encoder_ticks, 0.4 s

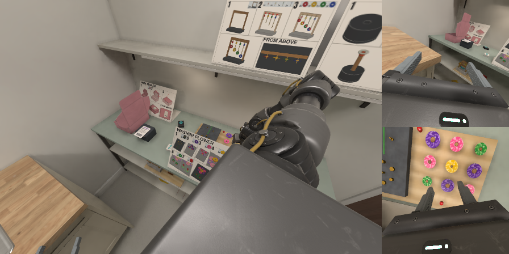R joints 49 95 -113 103 -14 -24 -40, 227 -681 121, 21 -27 -94, -78 -62 0, 58. L joints 15 51 -75 93 38 13 -136, 489 256 162, 82 -58 -7, -58 -81 -5, 110. Torso joints 944. Base. Head -48 45. Camera 105 -60 823, 47 -53 -71, -74 -67 0
2605,3124,767,3217,1891,1770,1595,58,2216,2629,1196,3109,2475,2200,504,110,944,0,0,2048,1502,2560

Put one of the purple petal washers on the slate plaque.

2586,3093,750,3189,1925,1772,1601,58,2217,2628,1196,3109,2475,2199,504,110,944,0,0,2048,1502,2560
